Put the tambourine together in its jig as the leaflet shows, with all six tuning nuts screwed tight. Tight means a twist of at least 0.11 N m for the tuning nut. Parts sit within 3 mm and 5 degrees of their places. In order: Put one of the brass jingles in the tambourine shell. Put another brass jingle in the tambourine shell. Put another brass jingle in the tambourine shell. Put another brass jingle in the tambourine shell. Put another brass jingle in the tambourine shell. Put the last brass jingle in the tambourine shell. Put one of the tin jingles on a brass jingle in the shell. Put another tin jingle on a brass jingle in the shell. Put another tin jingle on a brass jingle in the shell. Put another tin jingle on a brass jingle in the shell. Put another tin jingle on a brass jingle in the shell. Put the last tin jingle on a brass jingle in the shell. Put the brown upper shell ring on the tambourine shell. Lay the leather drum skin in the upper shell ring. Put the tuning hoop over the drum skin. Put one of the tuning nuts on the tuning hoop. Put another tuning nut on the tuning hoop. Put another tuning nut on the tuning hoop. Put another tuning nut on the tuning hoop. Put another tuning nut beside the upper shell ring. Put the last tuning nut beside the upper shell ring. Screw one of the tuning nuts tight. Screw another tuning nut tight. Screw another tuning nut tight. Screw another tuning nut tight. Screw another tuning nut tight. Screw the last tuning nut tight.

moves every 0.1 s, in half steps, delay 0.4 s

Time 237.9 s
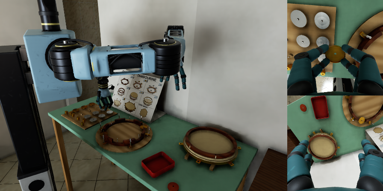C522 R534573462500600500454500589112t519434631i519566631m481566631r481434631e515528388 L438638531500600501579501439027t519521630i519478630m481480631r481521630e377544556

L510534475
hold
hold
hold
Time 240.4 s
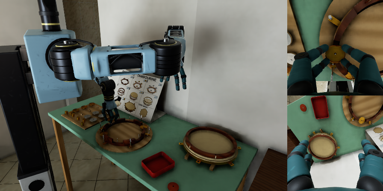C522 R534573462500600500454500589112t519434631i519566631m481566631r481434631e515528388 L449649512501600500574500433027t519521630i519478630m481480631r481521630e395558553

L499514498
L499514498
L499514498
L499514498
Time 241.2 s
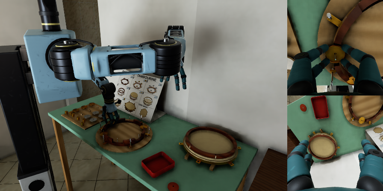C522 R534573462500600500454500589112t519434631i519566631m481566631r481434631e515528388 L449654512501600500574500433027t519521630i519478630m481480631r481521631e396560552

hold
Lt499494499i501511497m501510497r501490497
Lt500498499i500503499m500503499r500497499
Lt500501500i500499500m500499500r500501500
Lt500503500i500496500m500497500r500503500
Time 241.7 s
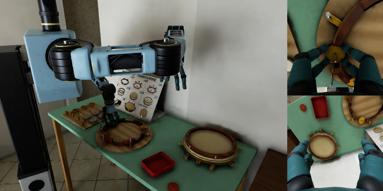C522 R534573462500600500454500589112t519434631i519566631m481566631r481434631e515528388 L449656512501600500574500433027t519521630i519478630m481480631r481521630e397561552

Lt500504500i500496500m500496500r500504500
hold
Lm500497500
Li500498500m500497500r500502500
L499490498t500501500m500497500
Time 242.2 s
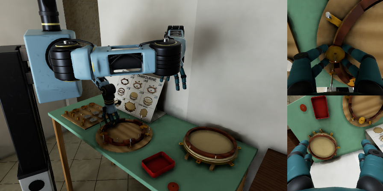C522 R534573462500600500454500589112t519434631i519566631m481566631r481434631e515528388 L449656512501600500574500433030t519523630i519476631m481478631r481523631e397561552

L499458498
L495426503t500501500r500501500
L476404514501500502500t500501501
L453404531
L422428550
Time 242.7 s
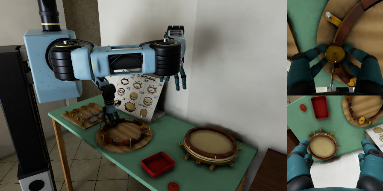C522 R534573462500600500454500589112t519434631i519566631m481566631r481434631e515528388 L449655512501600500574500433037t519526630i519473631m481474631r481527631e397561552

L397458567
L382482577
L375492581
L373496582
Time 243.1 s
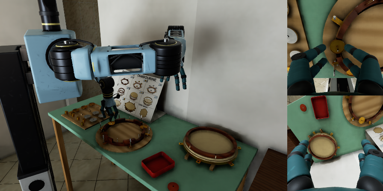C522 R534573462500600500454500589112t519434631i519566631m481566631r481434631e515528388 L446643513501600500574500433039t519528631i519472631m481472631r481527631e391555554

L374498584
L374498584
L374498584e414426454
L374498584
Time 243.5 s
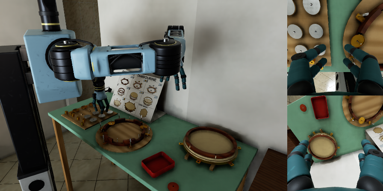C522 R534573462500600500454500589112t519434631i519566631m481566631r481434631e515528388 L430638524500600500574500433039t519528631i519472631m481472631r481527631e373543555

L376498583
L374500584
L376502583
L378508582
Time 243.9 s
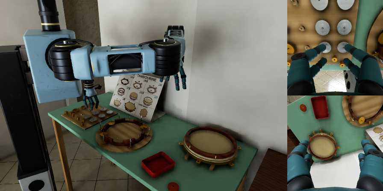C522 R534573462500600500454500589112t519434631i519566631m481566631r481434631e515528388 L411638537500600500574500433039t519528631i519472631m481472631r481528631e357530549

L387522577
L414550557
L446572536
L474562515
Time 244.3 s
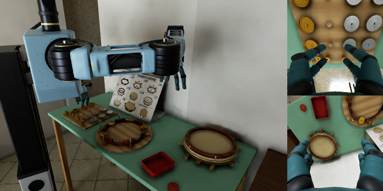C522 R534573462500600500454500589112t519434631i519566631m481566631r481434631e515528388 L392638550500600500574500433039t519528631i519472631m481472631r481528631e349521542

hold
L497514499
hold
hold
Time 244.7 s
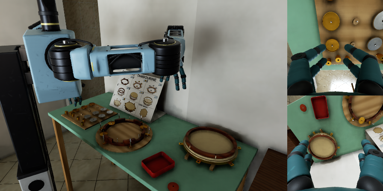C522 R534573462500600500454500589112t519434631i519566631m481566631r481434631e515528388 L378645560500600500574500433039t519528631i519472631m481472631r481528631e350521543

hold
hold
hold
hold
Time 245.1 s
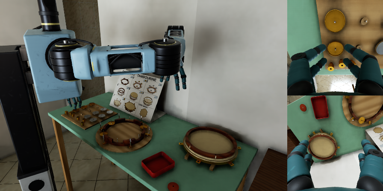C522 R534573462500600500454500589112t519434631i519566631m481566631r481434631e515528388 L377649561500600500574500433039t519528631i519472631m481472631r481528631e352524545

hold
L500514496
L500528496
L500540496
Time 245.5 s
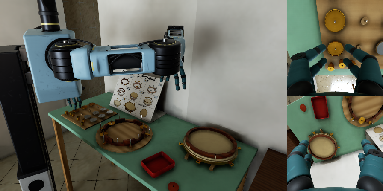C522 R534573462500600500454500589112t519434631i519566631m481566631r481434631e515528388 L377650561500600500574500433039t519528631i519472631m481472631r481528631e352524545

L499542498
L498532496
hold
hold
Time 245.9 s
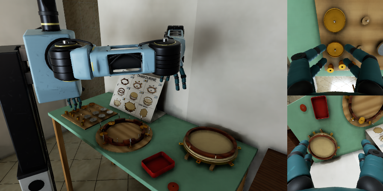C522 R534573462500600500454500589112t519434631i519566631m481566631r481434631e515528388 L377652561500600500574500433039t519528631i519472631m481472631r481528631e353525546

hold
hold
hold
Lt499495500i500504500m500505500r500496500
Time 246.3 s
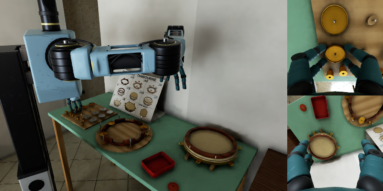C522 R534573462500600500454500589112t519434631i519566631m481566631r481434631e515528388 L377657561500600500574500433039t519528631i519472631m481472631r481528631e356529548

hold
Lt500495500
Lt500495500i500504500m500504500r500496500
Lt500499500i500504500m500499500r500496500
Lm500499500
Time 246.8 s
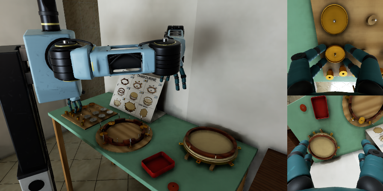C522 R534573462500600500454500589112t519434631i519566631m481566631r481434631e515528388 L377657561500600500574500433038t519527631i519473631m481473631r481527631e356529548

Li500499500r500499500
Lt500494499i500505499m500508499r500496499
L499494498t500490497i500511497m500514497r500489497
L499474498t500487496i500517495m500518495r500484495
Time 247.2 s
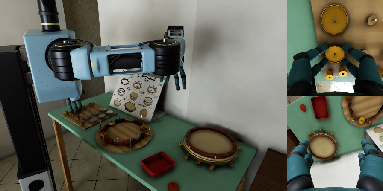C522 R534573462500600500454500589112t519434631i519566631m481566631r481434631e515528388 L377657561500600500574500433029t519522631i519477631m481476631r481523631e356529548

L501448497t500491497i500513496m500514496r500487496e468464476
L505412493t500495499i500508498m500511497r500490497
L518392482i500507497m500512496r500488496
L546404459t500495499i500509497m500513496r500487496
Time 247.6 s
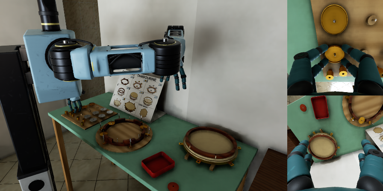C522 R534573462500600500454500589112t519434631i519566631m481566631r481434631e515528388 L377657561500600500574500433024t519520631i519479631m481478631r481521631e355529548

L578432436t499493498i500511496m500514495r500485495
L604464418t499492497i500513495m500515494
L616484410i500513496
L620494406t499494498i500510497m500512496r500488496
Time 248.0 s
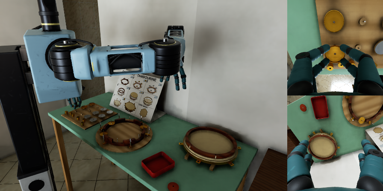C522 R534573462500600500454500589112t519434631i519566631m481566631r481434631e515528388 L377647561500600501574501433021t519518630i519481630m481479631r481520631e350522543

L622496405t499495499i500508498m500510497r500491497
L621496403t499495498
L621496403499500498500r500490497
L621496403
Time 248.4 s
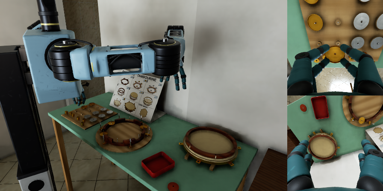C522 R534573462500600500454500589112t519434631i519566631m481566631r481434631e515528388 L391638550499600500574501433022t519518631i519480630m481479631r481520631e349520542

L621498403
L621498403e616586535
L621498403
L622496405
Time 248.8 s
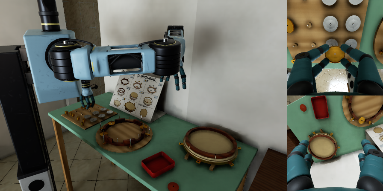C522 R534573462500600500454500589112t519434631i519566631m481566631r481434631e515528388 L409638536499600500574501433023t519519631i519480631m481479631r481521631e357530549

L619496404
L621496403
L620498401
L620498401i500510497r500488496
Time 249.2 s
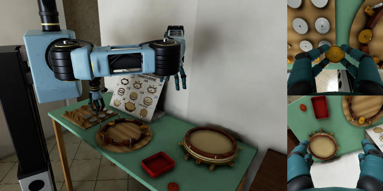C522 R534573462500600500454500589112t519434631i519566631m481566631r481434631e515528388 L428638522500600500574500433023t519519630i519480631m481479631r481521631e373543555

L621498403t499493498i501511496m501512496r501487495e644550452
L621496403t499492498i501513496m501514496r501485495
L621496403t499491498i501514495m501515495
L621496403m501515495
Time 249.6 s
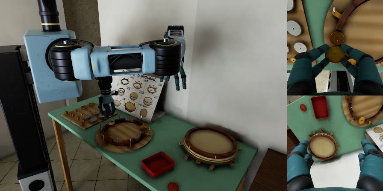C522 R534573462500600500454500589112t519434631i519566631m481566631r481434631e515528388 L447638507499600500574500433023t519519630i519480631m481479631r481521631e395555554

L619498404i501514495m501515495r501485495
L619498404t499492497i501514495m501515495r501485495
L615504408
L594530424
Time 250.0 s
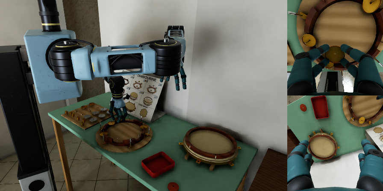C522 R534573462500600500454500589112t519434631i519566631m481566631r481434631e515528388 L466638493499600500574500433023t519519630i519480631m481479631r481520630e416562546

L566554444
L537552468
L516536487500500496500
L504516498
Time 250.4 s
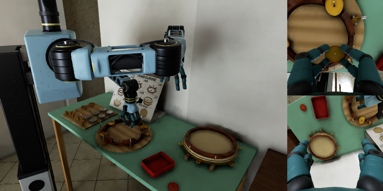C522 R534573462500600500454500589112t519434631i519566631m481566631r481434631e515528388 L485639478499600500574501433023t519519631i519480631m481479631r481520630e434566532

hold
Lt499495499i501509497m501510497r501490497
Li501509497m501510497r501490497
Li501509497m501510497r501490497
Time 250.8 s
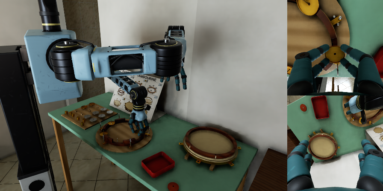C522 R534573461500600500454500589112t519434631i519566631m481566631r481434631e515528388 L494645471499600500574501433023t519519630i519480631m481479631r481520630e440569521

Li501509497m501510497r501490497
L496500502
hold
hold
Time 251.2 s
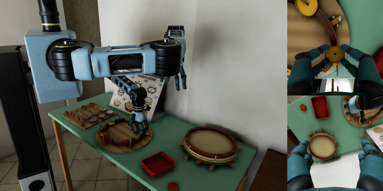C522 R534573462500600500454500589112t519434631i519566631m481566631r481434631e515528388 L494646471500600500574500433024t519519631i519479631m481479631r481520630e440569521

hold
hold
hold
L498502501
L498506501
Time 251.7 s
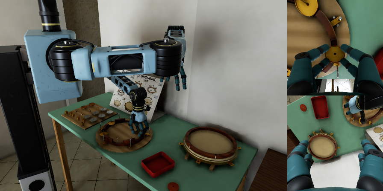C522 R534573461500600500454500589112t519434631i519566631m481566631r481434631e515528388 L494646471501600500574500433024t519520631i519479631m481479631r481521630e440569521

L498510501i501509497m501510497r501489497
L497512499i501509497m501510497r501489497
L497514499i501509497m501510497r501489496
L497514499
L498514501
L498514501i501509497m501510497r501489496
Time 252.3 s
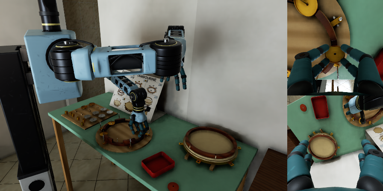C522 R534573462500600500454500589112t519434631i519566631m481566631r481434631e515528388 L494647472500600500574500433024t519520631i519480630m481479631r481521631e440569521

L496516502i501509497m501510497r501489497
L496516502i501509497m501510497r501490497
L496516500i501509497m501510497r501490497
L497514499i501509497m501510497r501489496
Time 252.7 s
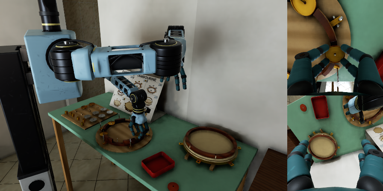C522 R534573461500600500454500589112t519434631i519566631m481566631r481434631e515528388 L494650471500600500574500433024t519520631i519479630m481479631r481521630e440570520

L497514499i501509497m501510497r501489496
L498514501i501509497m501510497r501489496
L498514501i501509497m501510497r501489497
L497512499i501509497m501510497r501489497
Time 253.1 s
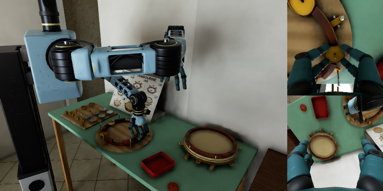C522 R534573462500600500454500589112t519434631i519566631m481566631r481434631e515528388 L494652472500600500574500433024t519520631i519479630m481479631r481521630e440571520

Li501509497m501510497r501489497
Li501509497m501510497r501489496
Li501509497m501510497r501489496
Li501509497m502510497r501489496
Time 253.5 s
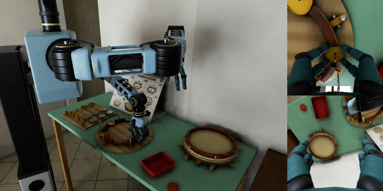C522 R534573461500600500454500589112t519434631i519566631m481566631r481434631e515528388 L494655472500600500574500433024t519520631i519479630m481479631r481521630e439572519

Li502509497m502510497r502489497
Lt499495499i501508497m501509497r501490497
Lt500498500i501504499m501504499r501496499
L498498501t500501500i500499500m500499500r500501500
Lt500503500i500497500m500497500r500503500
Lt500505500i500495500m500495500r500504500
Lt500507500i500494500m500494500r500506500
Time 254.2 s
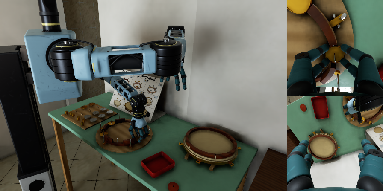C522 R534573461500600500454500589112t519434631i519566631m481566631r481434631e515528388 L494655471501600500574500433024t519520631i519479630m481479631r481521630e439572518

Lt499506500i500494500m500494500r500506500
Li500497500m500498500r500503500
hold
L497472499
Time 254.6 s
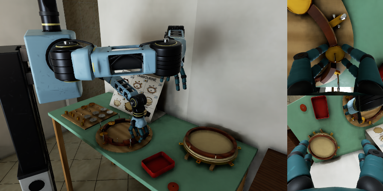C522 R534573461500600500454500589112t519434631i519566631m481566631r481434631e515528388 L494655471501600500574500433030t519523631i519476631m481476631r481524631e439572518

L498438501
L484408513501498502500
L464400531501496502500
L439418557501488502500
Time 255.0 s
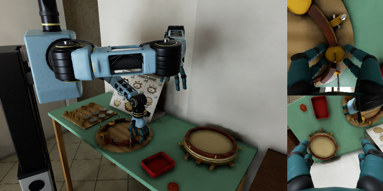C522 R534573461500600500454500589112t519434631i519566631m481566631r481434631e515528388 L494655471501600500574500433040t518528631i519472631m481472631r481528631e439572518

L415448581500478500500
L398474596501468502500
L391490604499462503500
L388496606499460503500
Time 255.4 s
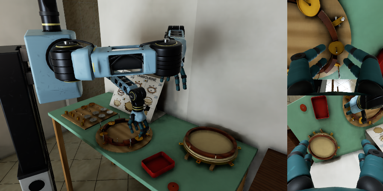C522 R534573461500600500454500589112t519434631i519566631m481566631r481434631e515528388 L492645473501600500575500434040t518529631i519472631m481472631r481528631e439568524

L388500606499460503500
L388500606501460502500
L385500605501460502500
L386500607501460502500
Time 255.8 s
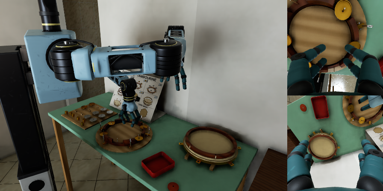C522 R534573462500600500454500589112t519434631i519566631m481566631r481434631e515528388 L479638486501600500583499444040t518529631i519472631m481472631r481528631e426565539

L386500607499460503500
L388500606499460503500
L389498603499460503500
L389498603501460502500
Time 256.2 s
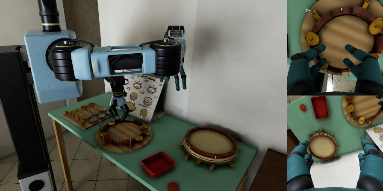C522 R534573462500600500454500589112t519434631i519566631m481566631r481434631e515528388 L463638502501600500593499463040t518529631i519472631m481472631r481528631e407561550

L389498603501460502500
L390498605501462502500
L390498605501462502500
L390498605501460502500
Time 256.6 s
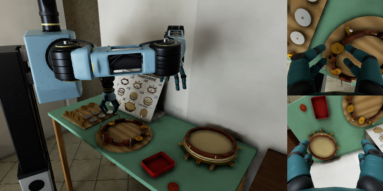C522 R534573462500600500454500589112t519434631i519566631m481566631r481434631e515528388 L446638519501600499599499484040t518529631i519472631m481472631r481528631e386552555

L390498605501460502500
L390498605503460501500
L390498605503460501500
L391498604502460499500e451454469
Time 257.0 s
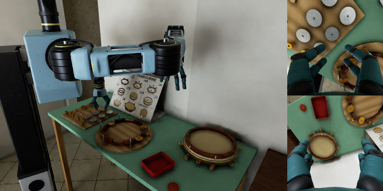C522 R534573462500600500454500589112t519434631i519566631m481566631r481434631e515528388 L429638535500600499600500504040t518529631i519472631m481472631r481528631e368540554

L389498603500460500500
L390504602500460500500
L393514599501462502500
L415538581503468501500
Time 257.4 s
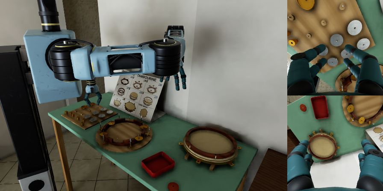C522 R534573462500600500454500589112t519434631i519566631m481566631r481434631e515528388 L412638551500600500597500525040t518529631i519472631m481472631r481528631e358529549

L443568556503476501500
L467570528
L486550512
hold
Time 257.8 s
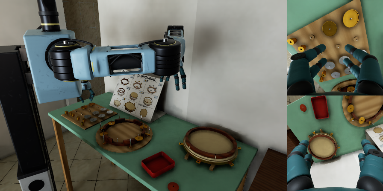C522 R534573462500600500454500589112t519434631i519566631m481566631r481434631e515528388 L395639567500600499589500545040t518529631i519472631m481472631r481528631e353524546

hold
hold
hold
hold
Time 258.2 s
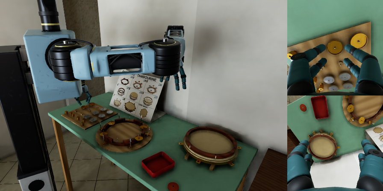C522 R534573462500600500454500589112t519434631i519566631m481566631r481434631e515528388 L388648575500600500584500554040t518529631i519472631m481472631r481528631e356529548

hold
L500498496
L502498495
hold
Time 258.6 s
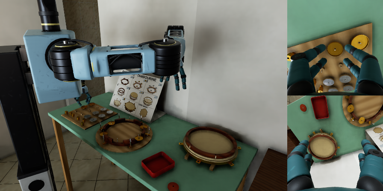C522 R534573462500600500454500589112t519434631i519566631m481566631r481434631e515528388 L388649575500600500584500554040t518529631i519472631m481472631r481528631e357529549

hold
hold
hold
L500514496
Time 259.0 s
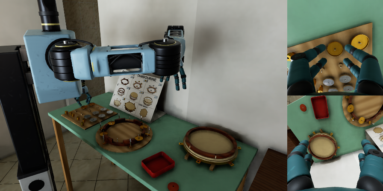C522 R534573462500600500454500589112t519434631i519566631m481566631r481434631e515528388 L388649575500600500584500554040t518529631i519472631m481472631r481528631e357529549

L500528496
L500540496
L498542496500498500500
L499532498
hold
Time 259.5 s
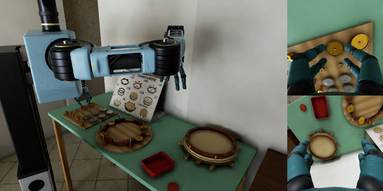C522 R534573462500600500454500589112t519434631i519566631m481566631r481434631e515528388 L388650574500600500584500554040t518529631i519472631m481472631r481528631e357530549

hold
hold
hold
hold
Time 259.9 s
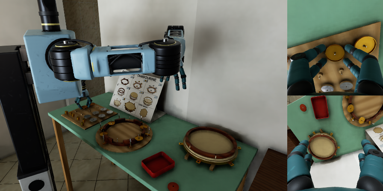C522 R534573462500600500454500589112t519434631i519566631m481566631r481434631e515528388 L388657574500600500584500555040t518529631i519472631m481472631r481528631e360534551

Lt500495500i500504500m500504500r500496500
hold
Lt500495500m500504500r500496500
Lt500495500i500504500m500504500r500496500
Lt500495500i500504500m500504500r500496500
Lt500497500m500504501r500496501
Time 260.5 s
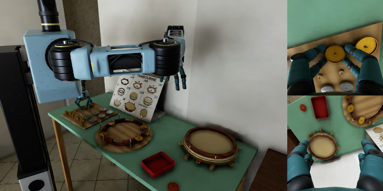C522 R534573462500600500454500589112t519434631i519566631m481566631r481434631e515528388 L388657574500600500584500555039t518528631i519472631m481472631r481528631e361534551

Lt500499499i500500501m500500501r500501500
Lt500495498i500506498m500506498r500494498
Lt500491497i500513496m500513495r500488496
Lt500488496i500518494m500518493r500484494
